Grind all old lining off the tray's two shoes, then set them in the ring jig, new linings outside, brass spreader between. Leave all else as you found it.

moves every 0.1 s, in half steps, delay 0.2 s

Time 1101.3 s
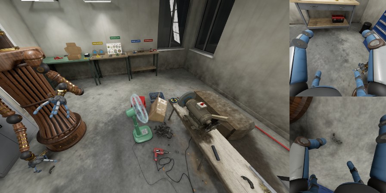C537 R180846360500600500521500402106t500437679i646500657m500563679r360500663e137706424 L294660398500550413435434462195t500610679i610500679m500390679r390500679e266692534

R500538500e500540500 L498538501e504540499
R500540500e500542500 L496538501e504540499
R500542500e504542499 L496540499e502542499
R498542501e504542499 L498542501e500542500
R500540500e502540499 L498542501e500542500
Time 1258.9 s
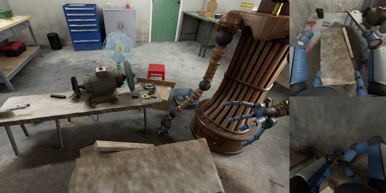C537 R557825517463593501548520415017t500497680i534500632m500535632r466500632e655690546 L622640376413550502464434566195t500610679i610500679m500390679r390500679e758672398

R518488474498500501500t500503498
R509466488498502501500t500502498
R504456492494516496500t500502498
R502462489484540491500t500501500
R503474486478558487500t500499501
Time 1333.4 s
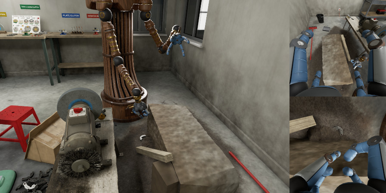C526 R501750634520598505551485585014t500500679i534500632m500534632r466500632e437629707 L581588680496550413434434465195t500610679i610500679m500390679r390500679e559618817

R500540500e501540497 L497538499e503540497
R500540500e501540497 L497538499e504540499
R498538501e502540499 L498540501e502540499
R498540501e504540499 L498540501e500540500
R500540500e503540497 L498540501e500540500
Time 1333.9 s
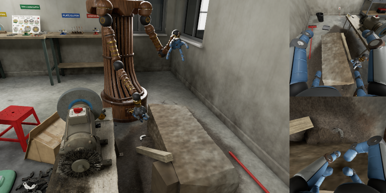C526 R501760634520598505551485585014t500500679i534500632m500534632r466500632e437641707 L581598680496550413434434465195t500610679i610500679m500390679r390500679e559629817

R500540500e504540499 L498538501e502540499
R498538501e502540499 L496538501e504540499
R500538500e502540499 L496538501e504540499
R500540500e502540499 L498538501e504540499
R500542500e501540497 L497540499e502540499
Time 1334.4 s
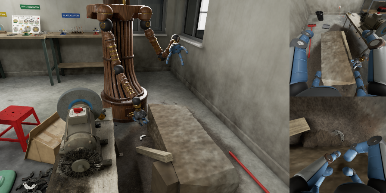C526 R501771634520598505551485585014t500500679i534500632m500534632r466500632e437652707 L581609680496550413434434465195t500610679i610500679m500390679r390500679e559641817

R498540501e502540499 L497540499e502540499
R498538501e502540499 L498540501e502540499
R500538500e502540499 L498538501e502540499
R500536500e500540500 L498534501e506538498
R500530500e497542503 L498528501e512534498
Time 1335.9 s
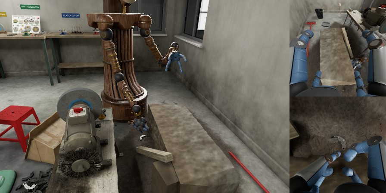C526 R503793635520598506551485585014t500500679i534500632m500534632r466500632e440669705 L580626680496550413434434465195t500610679i610500679m500390679r390500679e561658817

R515540507 L498498501
R508530503
R503524501
R500522500
R499524503
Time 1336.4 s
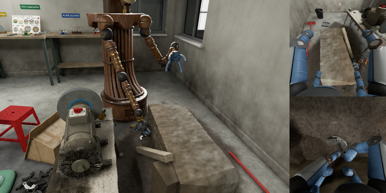C526 R507804637520598505551485585014t500500679i534500632m500534632r466500632e448664695 L581626680496550413434434465195t500610679i610500679m500390679r390500679e561658817

R499522503
R500516500
Re510458419
R499498498e503474452
Re501492485
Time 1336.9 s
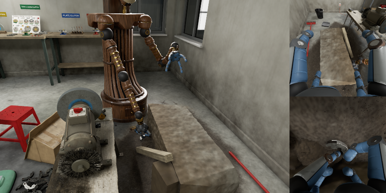C526 R507809636521598505551485585014t500500679i534500632m500534632r466500632e452655677 L581626680496550413434434465195t500610679i610500679m500390679r390500679e561658817

Re500500500
Re499500503
Re499500503
Re499500503
Re500500504
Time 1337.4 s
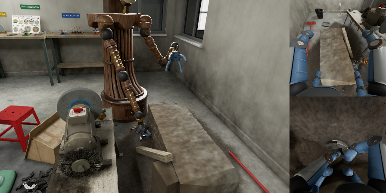C526 R507809636520598505551485585014t500500679i534500632m500534632r466500632e452654675 L581626680496550413434434465195t500610679i610500679m500390679r390500679e561658817

Re499500503
Re499500503
R499496503e499500503
Re499500503
hold
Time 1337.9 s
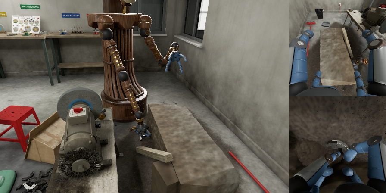C526 R507810637520598505551485585014t500500679i534500632m500534632r466500632e452654675 L581626680496550413434434465195t500610679i610500679m500390679r390500679e561658817

hold
hold
hold
R493500505e498520539
R486502508e491538572
R478504508e482536567
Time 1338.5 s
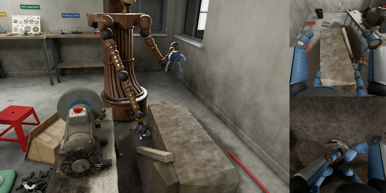C526 R507810637520598505551485585014t500500679i534500632m500534632r466500632e452656678 L581626680496550413434434465195t500610679i610500679m500390679r390500679e561658817

R478502508497500499500e480528548
R470500511
R463500514
R459500516
R459500516
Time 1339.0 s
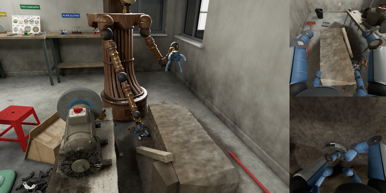C526 R499810639520598505551486585014t500500678i534500632m500534632r466500632e445665695 L581626680496550413434434465195t500610679i610500679m500390679r390500679e561658817

R459500516
R459500516
R459500516
R459500516
R460500513t500499501
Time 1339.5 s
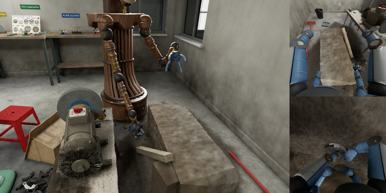C526 R489810643520598504551486585014t500500679i534500632m500534632r466500632e434671706 L581626680496550413434434465195t500610679i610500679m500390679r390500679e561658817

R461500515
R461500515
R459500516t500498501
R458500514
R462500512
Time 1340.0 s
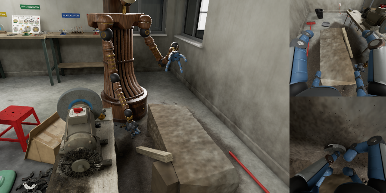C526 R478810647520598504551486585015t500500679i534500632m500534632r466500632e422674713 L581626680496550413434434465195t500610679i610500679m500390679r390500679e561658817

R478500508t500498501
Rt500498500
hold
Rt500499499
Rt500500499
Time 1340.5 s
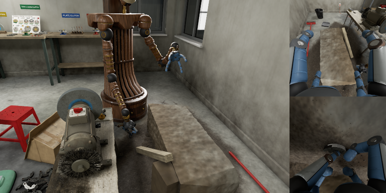C526 R473810649520598504551486585016t500499679i534500632m500534632r466500632e417675715 L581626680496550413434434465195t500610679i610500679m500390679r390500679e561658817

hold
R498498501t500497502
hold
hold
Rt500501500
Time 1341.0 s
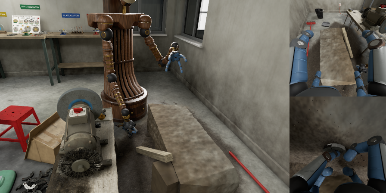C526 R473810649520598504551486585017t500497679i534500632m500534632r466500632e417675715 L581626680496550413434434465195t500610679i610500679m500390679r390500679e561658817

hold
hold
R500478500t500503499
R500458500502506499500t500502499
R500456500505530502500
R503468501511556507500
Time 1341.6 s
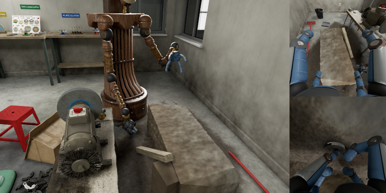C526 R472806649520598505553485584015t500500679i534500632m500534632r466500632e412676717 L581626680496550413434434465195t500610679i610500679m500390679r390500679e561658817

R504480499514572508500
R504490499514578508500
R502496499512582508500
R502496499512582508500
R502496499510582509500
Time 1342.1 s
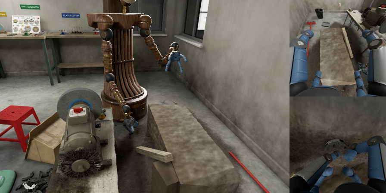C526 R473801649516599503593484532014t500500678i534500632m500534632r466500632e410676718 L581626680496550413434434465195t500610679i610500679m500390679r390500679e561658817

R504498499510582509500
R502498499510582509500
R502496499507582508500
R504496499505582509500
R504498499505582507500
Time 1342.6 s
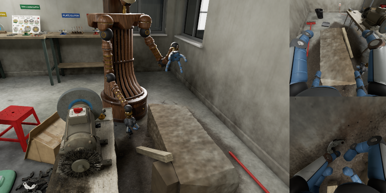C526 R473800649510600502589492456014t500500678i534500632m500534632r466500632e412676717 L581626680496550413434434465195t500610679i610500679m500390679r390500679e561658817

R502498499505582507500
R500498500505584507500
R502496499503584507500
R502496499500582506500
R503498501500582506500
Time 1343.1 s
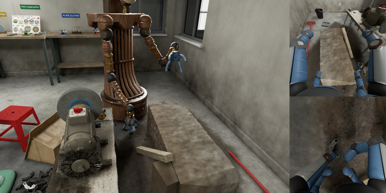C526 R474800648503600501524500403014t500500678i534500632m500534632r466500632e415675717 L581626680496550413434434465195t500610679i610500679m500390679r390500679e561658817

R503498501500578506500
R502498499500548504500
R502498499500516500500
hold
hold
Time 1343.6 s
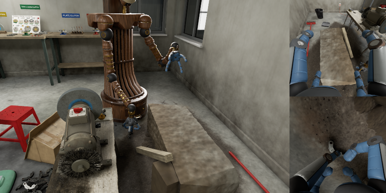C526 R474800648500600500479500402014t500500678i534500632m500534632r466500632e417675716 L581626680496550413434434465195t500610679i610500679m500390679r390500679e561658817

Rt500499501i500500501m500500501r500500501
Rt500484507i508500516m500504513r492500516
Rt500448513i540500540m500524537r460500540
Rt500420507i580500540m500555545r420500540
Rt500412495i593500515m500569532r407500515
Ri573500489r427500489
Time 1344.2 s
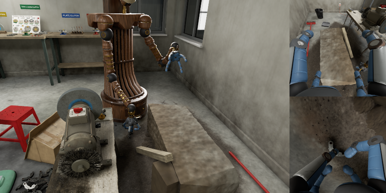C526 R474800648500600500480500402082t500453691i569500672m500556668r431500671e417675716 L581626680496550413434434465195t500610679i610500679m500390679r390500679e561658817

Rt500467490i538500482m500527500r460500481
Ri517500488r483500488
Rm500503499r493500494
Rt500505499i504500497m500498500
Rt500512499m500492499
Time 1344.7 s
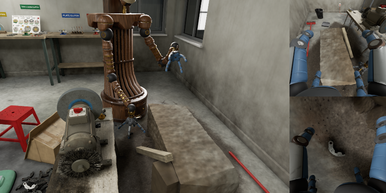C526 R474800648500600500480500402195t500391680i644500659m500609679r356500659e417675716 L581626680496550413434434465195t500610679i610500679m500390679r390500679e561658817

Rt500513500m500489500
Rt500509500m500489500
Rt500506500m500489500
Rm500489500
Rt500504500m500489500
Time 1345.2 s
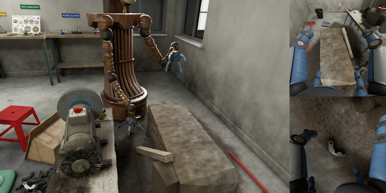C526 R474800648500600500480500402172t500405679i645500659m500597679r354500657e417675716 L581626680496550413434434465195t500610679i610500679m500390679r390500679e561658817

Rt500506500m500489500
Rt500507500m500489500
Rt500508500m500489500
Rt500507500m500489500
Rt500507500m500488500
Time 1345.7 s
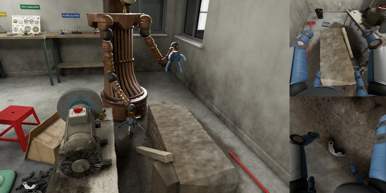C526 R474800648500600500480500402146t500414679i645500659m500580679r354500657e417675716 L581626680496550413434434465195t500610679i610500679m500390679r390500679e561658817

Rt500507500m500488500
Rt500508500m500495500
Rt500508500m500495500
Rt500508500m500497500
Rt500511500
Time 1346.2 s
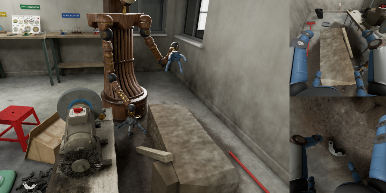C526 R474800648500600500480500402121t500425679i645500659m500566679r354500657e417675716 L581626680496550413434434465195t500610679i610500679m500390679r390500679e561658817

Rt500506499i500499500m500489498r502500502
Rt500501500i501500499m500499500r499500500
Rt500503500m500497500
Rt500502500m500504501
Ri502500498
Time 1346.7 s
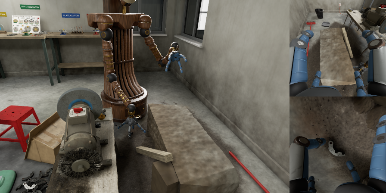C526 R474800648500600500480500402106t500435679i644500659m500560679r354500657e417675716 L581626680496550413434434465195t500610679i610500679m500390679r390500679e561658817

hold
hold
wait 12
R498508501
R498516501
R500520500
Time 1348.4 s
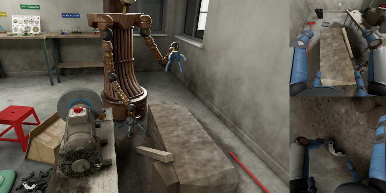C526 R474800648500600500480500402105t500437679i644500659m500562679r353500657e417675716 L581626680496550413434434465195t500610679i610500679m500390679r390500679e561658817

R500520500
R500518500
R500518500
R500518500
R500520500
